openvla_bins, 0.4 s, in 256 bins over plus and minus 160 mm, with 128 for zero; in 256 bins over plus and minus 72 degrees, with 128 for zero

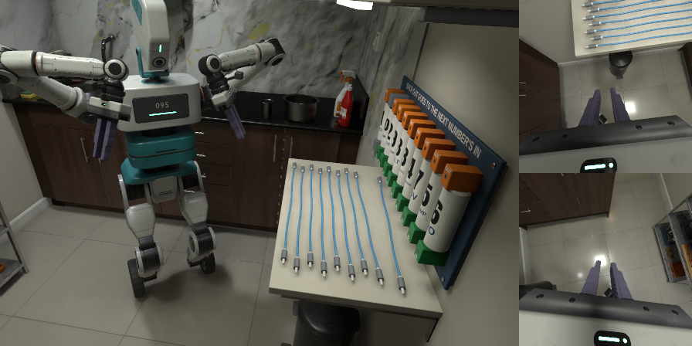R -482 -55 986, -23 97 11, -88 -25 39, 23. L -68 -144 1181, 38 83 40, -13 48 -87, 24. Base. Camera 582, 4 -87 -48

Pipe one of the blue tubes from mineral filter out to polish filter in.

129 128 128 128 128 128 46 128 127 128 128 128 128 47 145 128 128
